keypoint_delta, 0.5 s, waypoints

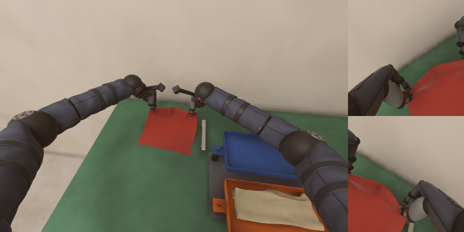R 85 525 558, -13 99 2, 16 0 99, 0, tips 15 30 125, 19 44 123, 6 45 63, -10 43 56, -22 42 51. L -97 525 591, 12 99 -3, -16 -1 -99, 2, tips 15 -26 124, 19 -40 122, 7 -45 63, -10 -43 56, -22 -42 51. Base. Head 3 45. Camera 616, 0 71 71, 100 0 0

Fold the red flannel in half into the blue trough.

R496391478501500499501500499t503527490i503479488m500500500r500500499l500500500 L497391477500499504499499495t501484496i501510495m500500500r500500500l501501500 B500500500
